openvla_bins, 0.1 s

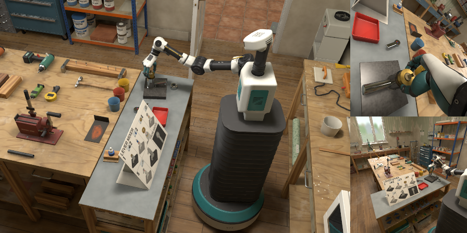R -167 -294 2319, -2 70 72, -67 52 -53, 42, tips 15 18 124, 24 75 125, 6 75 125, -10 42 56, -22 42 51. Base. Camera 1607, 2 -70 -72

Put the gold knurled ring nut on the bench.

128 128 128 127 122 121 73 129 134 126 128 125 127 128 125 126 128 128 128 128 128 128 128 128 128
